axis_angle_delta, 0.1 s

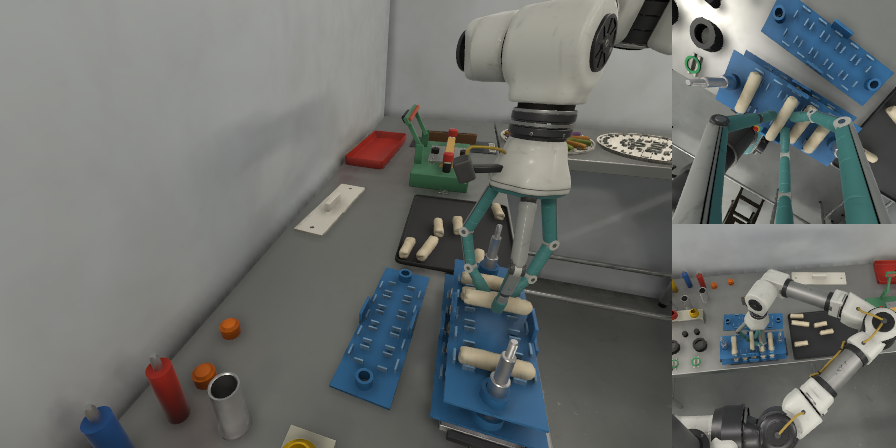R 434 -122 101, -1 15 -99, 8 -98 -15, 20, tips 0 -18 199, 12 9 198, -12 9 198. Base. Camera 488 263 414, 35 -78 -52, -92 -40 -2

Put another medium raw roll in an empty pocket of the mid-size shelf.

position: 0.1 0.0 -1.5; gripper: 0.6; thumb: 0.0 0.4 -0.1; index: -0.3 -0.3 -0.1; middle: 0.3 -0.3 -0.1
base: 0.0 0.0 0.0
